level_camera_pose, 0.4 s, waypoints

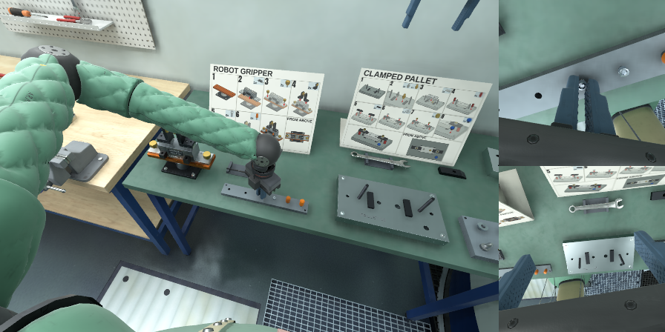R 461 221 657, 0 100 0, 99 0 -15, 110. L 38 656 432, 0 100 0, 66 0 -75, 9. Base. Head 8 49. Camera 1549, 0 77 64, 100 0 0
R615555414500600500599500485110 L509664358500600500566500425009 B500500500 E500500

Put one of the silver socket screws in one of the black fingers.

L502652360500600500571500430000
